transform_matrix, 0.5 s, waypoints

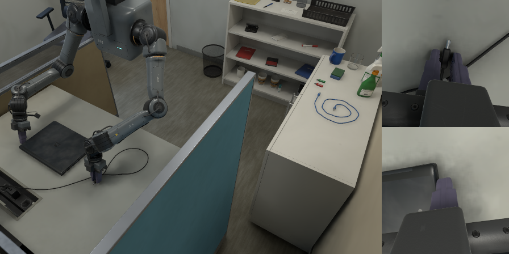R 612 -276 772, 40 12 -91, 2 -99 -13, 0. L 580 244 765, 26 2 -96, 7 -100 0, 18. Base. Camera 1024 1071 1953, -59 -37 -71, -53 85 -1
right matrix: 0.914 0.015 0.405 0.612 -0.039 -0.991 0.125 -0.276 0.403 -0.130 -0.906 0.772; gripper: 0.000
left matrix: 0.962 0.073 0.263 0.580 0.070 -0.997 0.021 0.244 0.264 -0.001 -0.965 0.765; gripper: 0.018
base: 0.000 0.000 0.000

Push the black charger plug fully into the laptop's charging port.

right matrix: 0.914 0.016 0.405 0.611 -0.039 -0.991 0.127 -0.275 0.404 -0.133 -0.905 0.772
left matrix: 0.963 0.068 0.261 0.581 0.065 -0.998 0.022 0.240 0.261 -0.004 -0.965 0.769; gripper: 0.000
